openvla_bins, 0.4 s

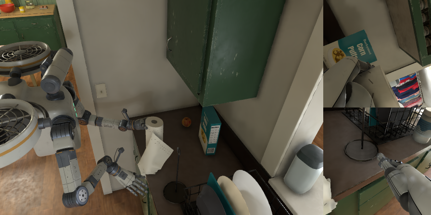R -153 413 1328, 26 51 82, 79 38 -49, 28, tips 56 104 74, 27 141 101, 4 153 102, -18 145 98, -39 120 88. L -47 101 1403, 60 18 -78, -78 34 -53, 90, tips 15 7 123, 20 -101 126, 4 -95 126, -13 -96 123, -29 -105 101. Camera 2107, 1 -80 -60

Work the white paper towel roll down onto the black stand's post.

118 117 150 143 177 140 75 128 128 128 128 128 128 128 128 128 128 128 128 128 128 128 128 128 128 128 128 128 198 128 128 128 128 128 128 128 128 128 128 128 128 128 128 128
